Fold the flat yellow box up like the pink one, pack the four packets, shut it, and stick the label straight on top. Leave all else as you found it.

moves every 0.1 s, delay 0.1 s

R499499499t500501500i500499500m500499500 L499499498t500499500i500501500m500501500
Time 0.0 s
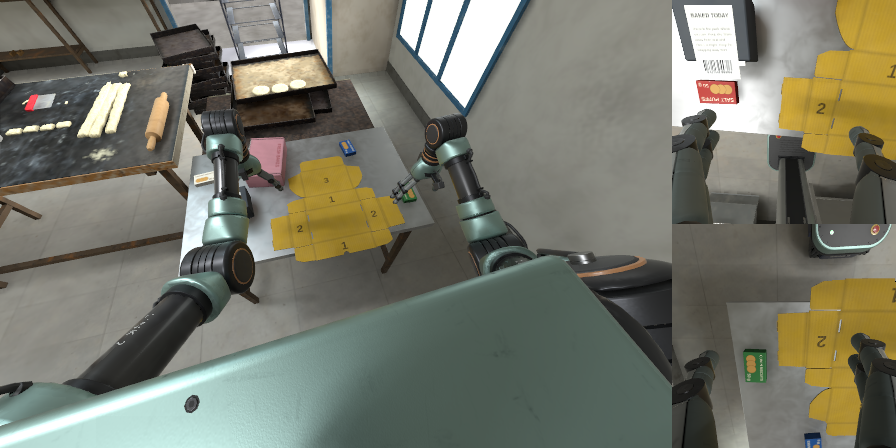C560 R567646364500600500404500472126t500425646i512574647m488574647e587612291 L438639359500600500596500528126t500575645i512426647m488426647e448599282

R495499499500507501500t500503501i500498501m500498501 L495501496500500498500t500497501i500502501m500502501
R489500499499518504500t500510504i500492503m500492503 L488504494501499496500t500490504i500508503m500508503
R484501498498526505500t500504500i500496500m500496500 L483507492502499494500t500495500i500505500m500505500
R482501499497530506500 L481507490502499493500t500498499i500503499m500503499
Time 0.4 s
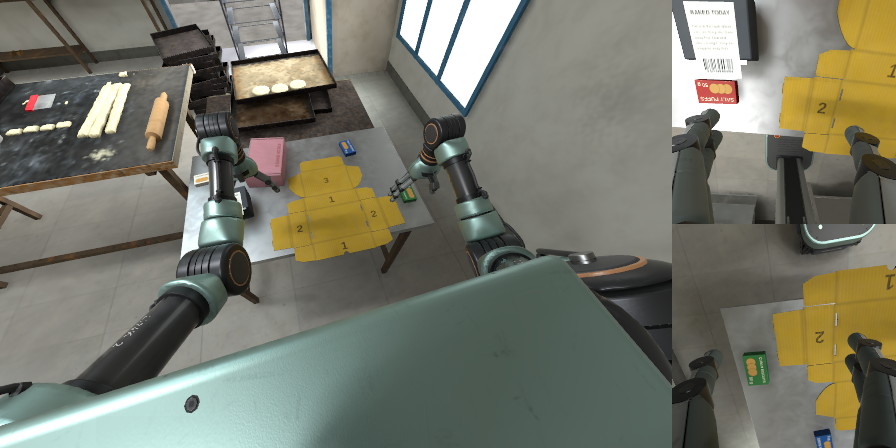C560 R564646364496600499401496488121t500431648i512569648m488569648e586612291 L436640358503600501596497528122t500569648i512430648m488430648e446600281

R482500499497530506500t500499498i500500498m500500498 L483506491501499492500i500501498m500501498
R483500499496529505500t500501499i500498499m500498499 L485506491501499493500t500499499i500502499m500502499
R483501498495529505500t500503499i500497499m500497499 L487506492502499493500t500497499i500504499m500504499
R483501498495529505500t500504500i500496500m500496500 L490504492502499493500t500496500i500505500m500505500
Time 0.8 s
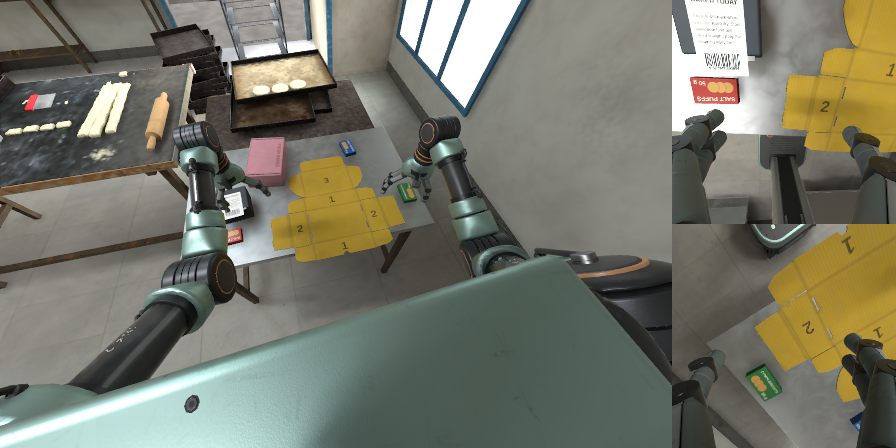C560 R557647364488599497405490530117t500432646i512566647m488566647e584613292 L430643355513599503595486529116t500568646i512434647m488434647e439604278

R483500499495529505500t500504500i500496500m500496500 L491504492502499493500t500496500i500505500m500505500
R483499499494529505500t500504500i500495500m500495500 L492504492502499494500t500496500i500505500m500505500
R483498498493529505500t500508500 L492503492502499494500t500492500i500505500m500505500
R482498498492529505500t500503500i500495500m500495500 L493501492502499494500t500497500i500505500m500505500
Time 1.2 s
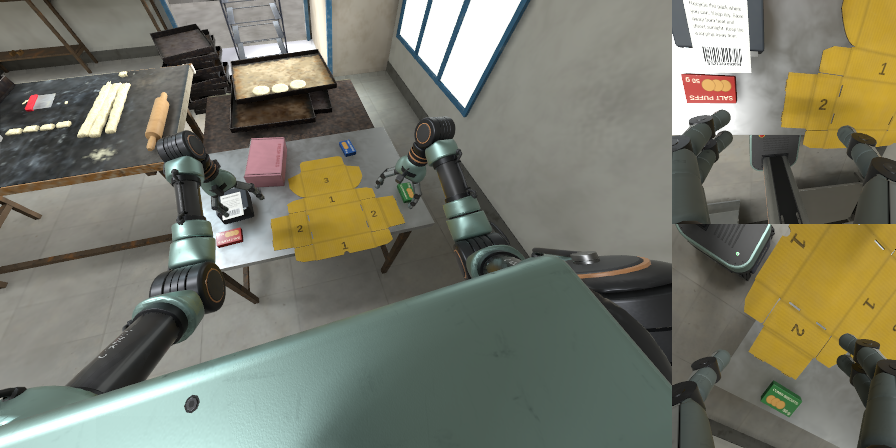C560 R550648364480598495426488566106t500437646i512561647m488561647e581614293 L426645352522597506592477530105t500562646i512441646m488441646e433607274

R482499498491529504500t500507500i500495500m500495500 L494501492502500493500t500493500i500505500m500505500
R482499499490529504500t500501500i500495500m500495500 L494501492502500494500t500498500i500505500m500505500
R482498498490529504500t500508500i500495500m500495500 L495501492502500494500t500492499i500505500m500505500
R482497498490529504500t500507500i500495500m500495500 L496500491502499494500t500501500i500502500m500502500
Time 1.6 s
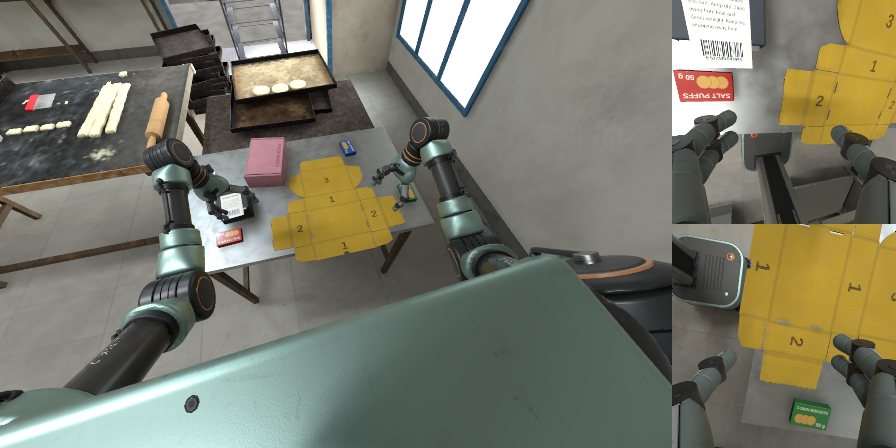C560 R543647364473596493454493589095t500443646i512556647m488556647e578614294 L424646350530595508590469530093t500556646i512446646m488446646e428609270

R483497498489527504500t500508499i500495500m500495500 L496499492502500494500t500494501i500507501m500507501
R483497498488528504500t500506499i500495500m500495500 L496499491502500494500t500499500i500505500m500505500
R483497498488527503500t500506500i500495500m500495500 L497499492502500494500t500490499i500505500m500505500
R483497498487527503500i500495500m500495500 L497498491502500494500t500492499i500504500m500504500
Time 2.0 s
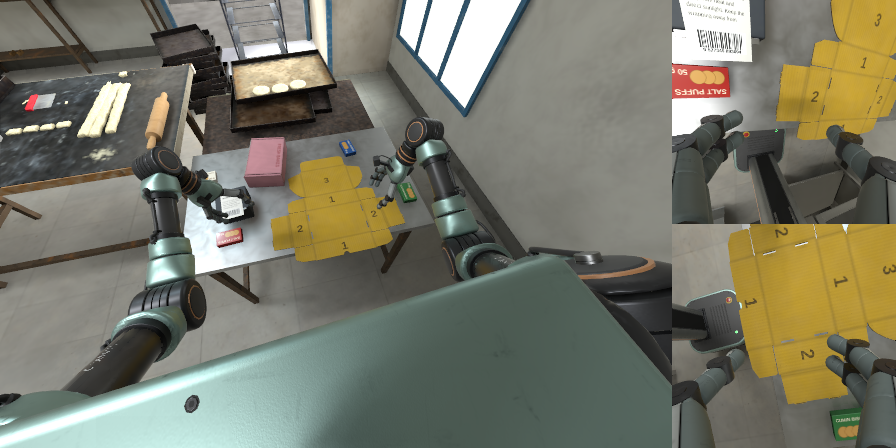C560 R535646363463592491497509600080t500453645i512550647m488550647e575615294 L423646347539592511587460529082t500552646i512452647m488452647e424611266

R483496498487527503500t500505500i500495500m500495500 L498497491502500494500t500491500i500505500m500505500
R483496498486526503500t500500499i500494500m500494500 L498497490502501495500t500494500i500505500m500505500
R483495497485526503500t500506500i500495500m500495500 L499496490502501495500t500494500i500505500m500505500
R484495497485526502500t500504500i500494500m500494500 L499496491502501495500i500505500m500505500
